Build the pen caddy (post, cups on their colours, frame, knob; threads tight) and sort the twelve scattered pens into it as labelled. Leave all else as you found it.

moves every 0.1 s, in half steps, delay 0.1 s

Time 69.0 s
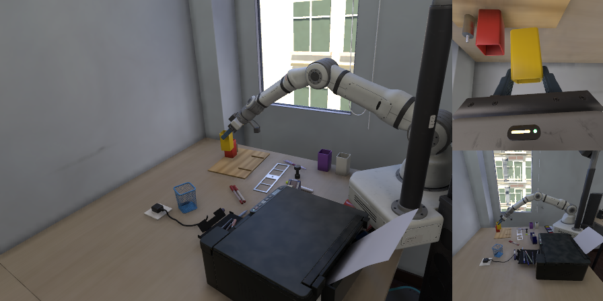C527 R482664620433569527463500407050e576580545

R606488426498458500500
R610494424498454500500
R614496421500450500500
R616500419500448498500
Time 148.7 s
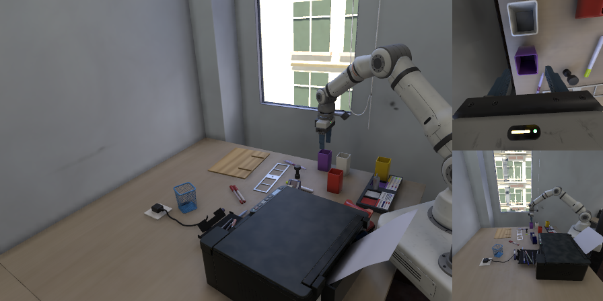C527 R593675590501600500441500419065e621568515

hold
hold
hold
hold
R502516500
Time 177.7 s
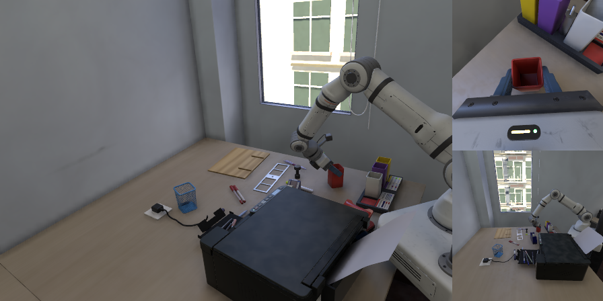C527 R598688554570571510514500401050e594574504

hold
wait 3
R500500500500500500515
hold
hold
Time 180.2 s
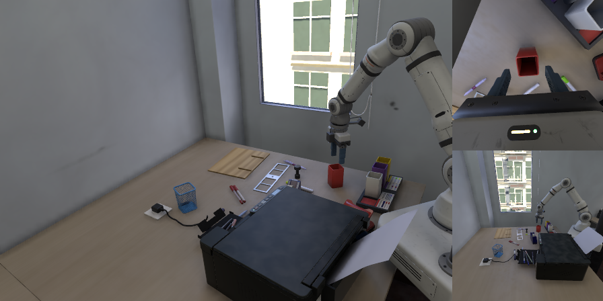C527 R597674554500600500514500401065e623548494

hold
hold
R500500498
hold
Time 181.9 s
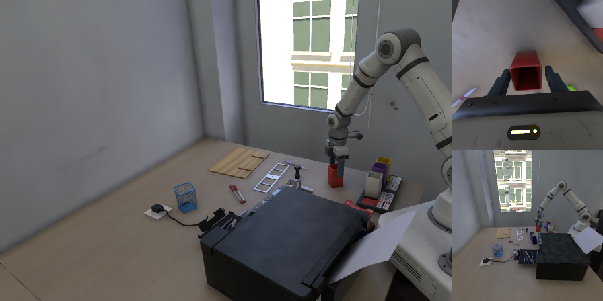C527 R596688553500600500514500401065e619555502

hold
hold
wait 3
R500478500
R502456500
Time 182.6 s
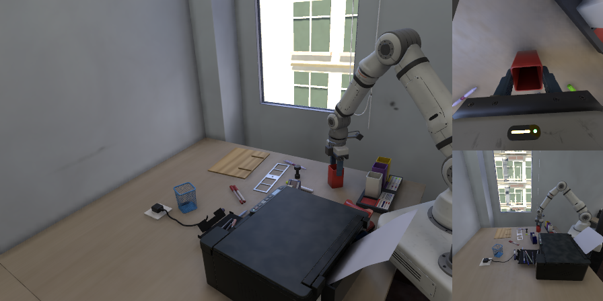C527 R596688553500600500514500401050e619555502

R502432498500494500500
R506420492500488500500
R509406479500476500500
R518398465500468500500
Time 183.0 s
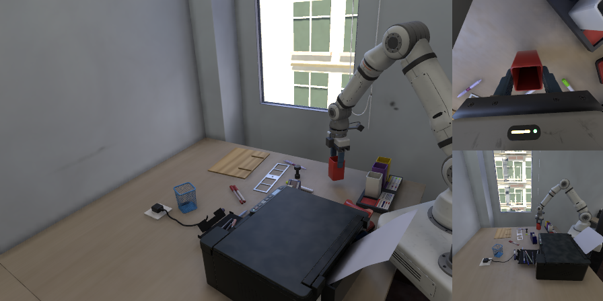C527 R596676553500600500518500402050e622549496

R523398453500462500500
R529406442500458500500
R536426428500456500500
R545448413498454500500
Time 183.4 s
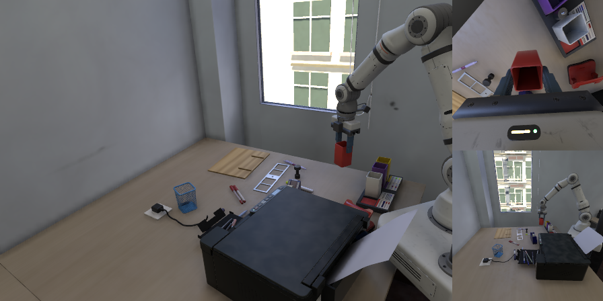C527 R600657544500600501542501409050e630537479

R551472403498456498500
R550492399500458498500
R547516403500460500500
R541534416498466500500
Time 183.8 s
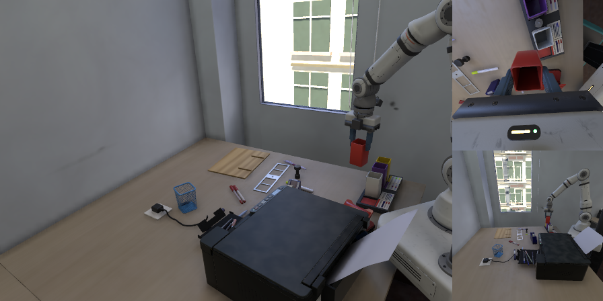C527 R610649526500600501568501426050e639530461

R527550446498476498500
R513560477500484498500
R502562494
R500558500
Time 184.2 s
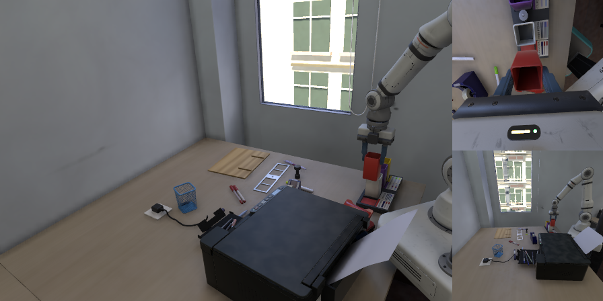C527 R616658513500600500580500441050e641529458

R500554500
R500554502
R500554502
R500554500
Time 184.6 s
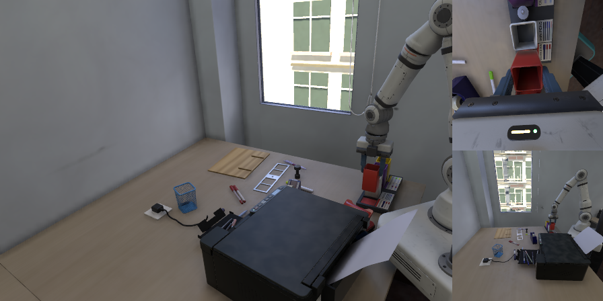C527 R616670513500600500581500441050e636532468

R500546500
R500536500
R500520500
hold
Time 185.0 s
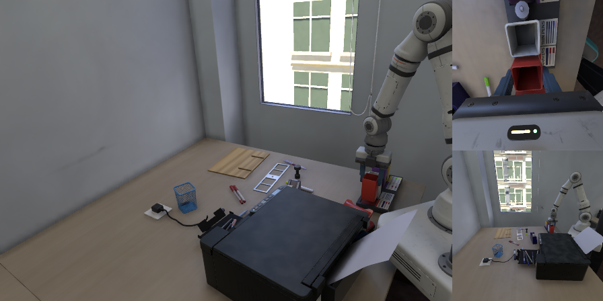C527 R616680514500600500581500441050e631536478

hold
hold
R500502500
R500506500
R500510500
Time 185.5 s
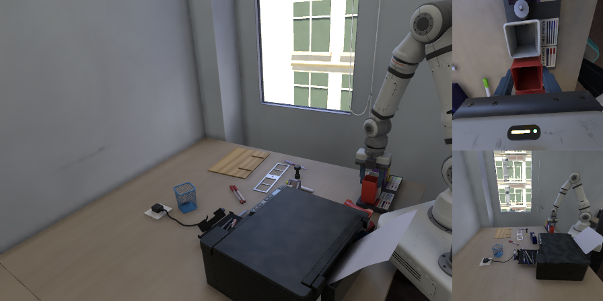C527 R616681513500600500581500441050e631537479

R500510500
R500512500
R500510500
R500512500
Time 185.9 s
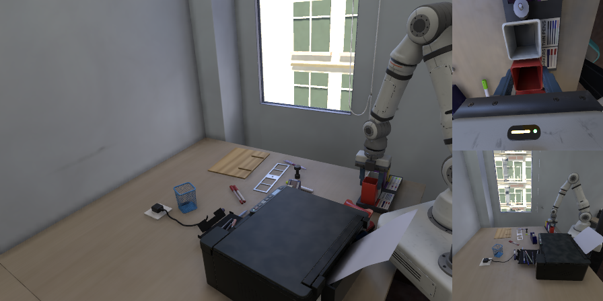C527 R616683513500600500581500441050e630538481

R500512500
R500510500
R500500500
hold
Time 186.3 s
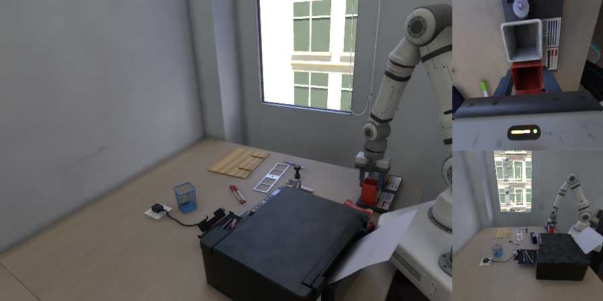C527 R616685514500600500581500441050e629539483

hold
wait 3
R500498502
R498498504
R498498504
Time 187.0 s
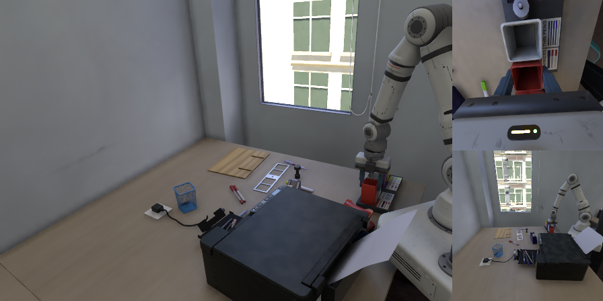C527 R616685514500600500581500441050e629539482

R500500502500498500512
hold
hold
hold
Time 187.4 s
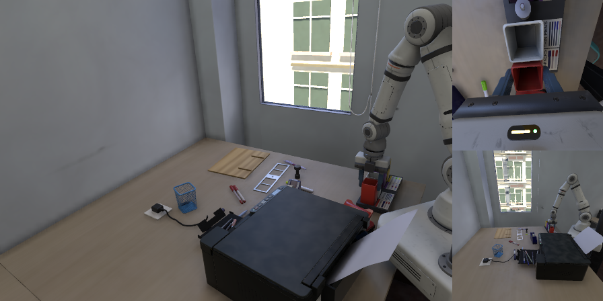C527 R616684514500600500581500442058e629539483

hold
hold
R500478500
R500456500500500500520
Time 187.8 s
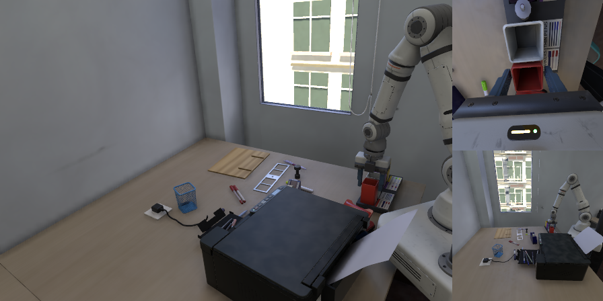C527 R616684514500600500581500442062e629539483

R498438500
R490436507
R462444530
R433458554
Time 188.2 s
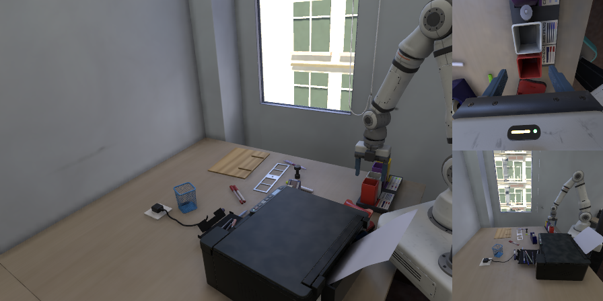C527 R614672515500600500581500442082e634534473

R408482573498498500500
R400502580
R398516580500498502500
R396518580502498502500
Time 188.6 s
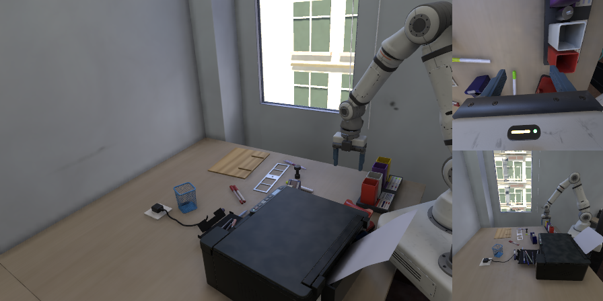C527 R596669530500600499582499443082e627537478

R396520580
R396520580500496500500
R398520580
R398520582
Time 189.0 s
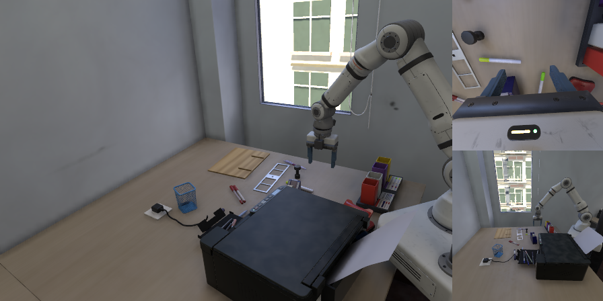C527 R575673546501600500583499445082e614548490

R398520580502498502500
R398520580502496502500
R398520580
R400522580500498502500
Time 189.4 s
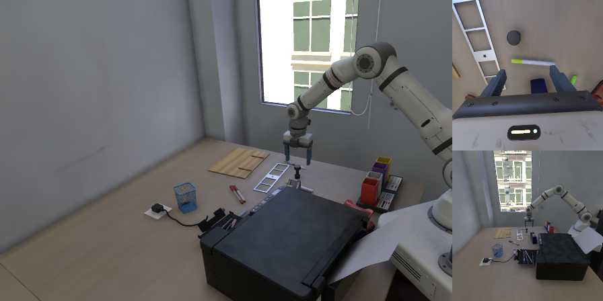C527 R555677562500600500584500446082e602563500

R406530575500498502500
R414540567
R435556552
R458566534
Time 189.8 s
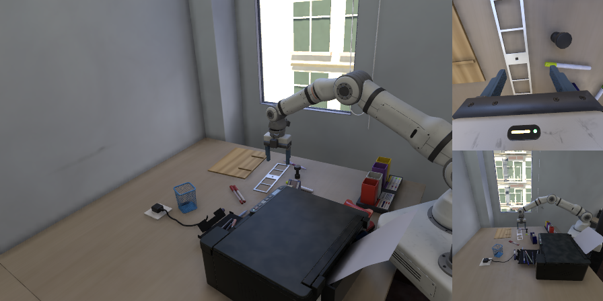C527 R536684577500600499585500447082e591585510

R483560517
R494544506
R500522500
hold
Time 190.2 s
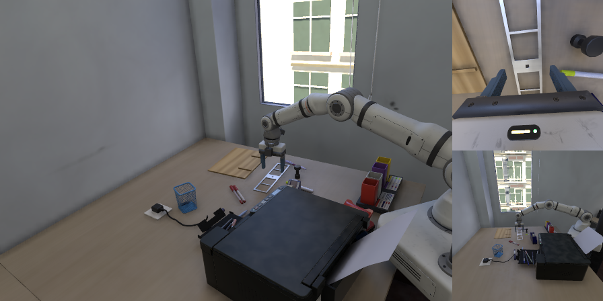C527 R533695580500600500585500447082e587600513

R500500500500498500500
hold
hold
hold
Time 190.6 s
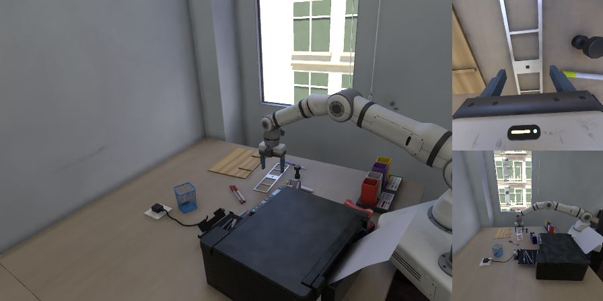C527 R533695580500600500585500448082e587601514

R502502500
R500506500
R500510498
R498510498
R500510498
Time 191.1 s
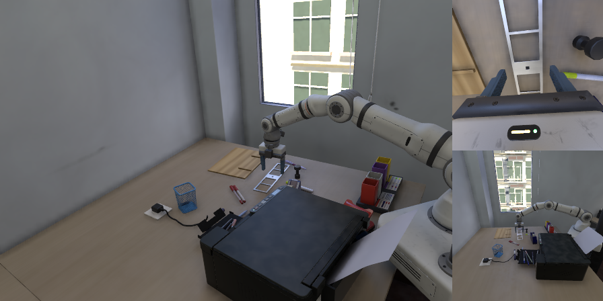C527 R533697580500600500585500448082e587601514

R500510498
R500510498
R498510498
R498510498
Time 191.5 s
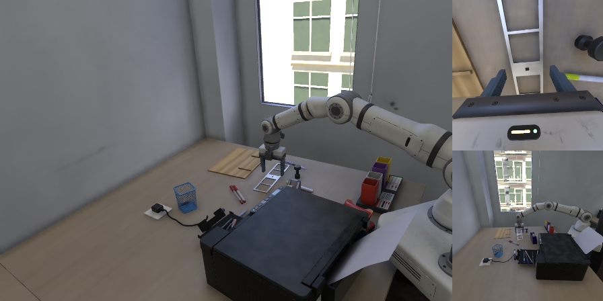C527 R533699580500600500585500448082e587602514

R500510498
R500510500
R500510500
R500510500
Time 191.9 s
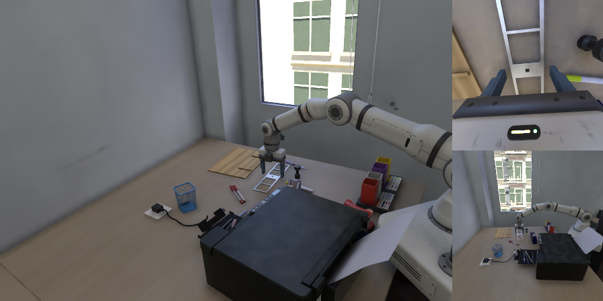C527 R532701580500600500585500448082e586604514

R500510500502498500500
R500510500
R500510498
R500508498
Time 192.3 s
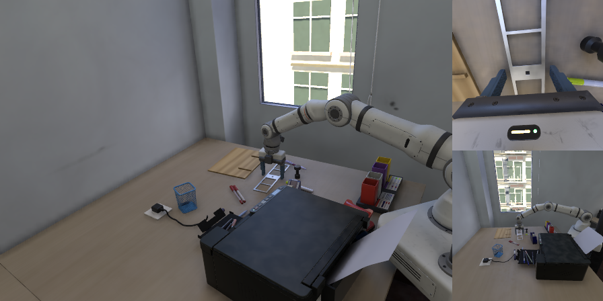C527 R532703580500600501586500448082e586605514

R500508500
R500508500
R500500500
hold
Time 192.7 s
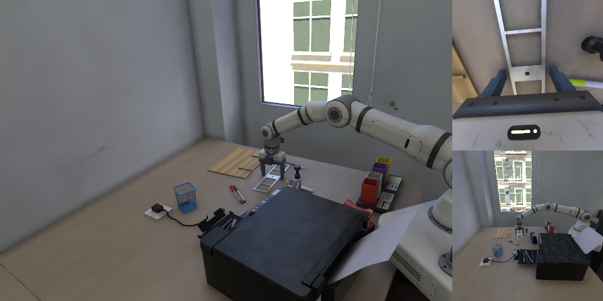C527 R532704579500600500586500448082e586606514

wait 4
R500498500
R500498500500500500477
hold
hold
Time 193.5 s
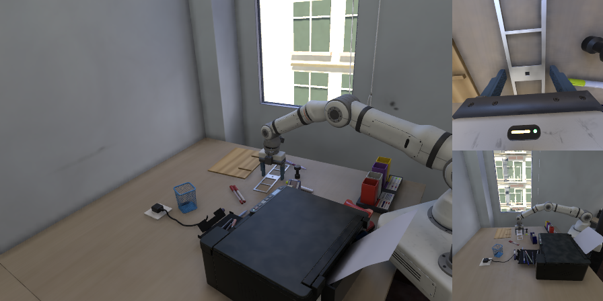C527 R532704580500600500586500448082e586606514

hold
hold
hold
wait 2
R500478500
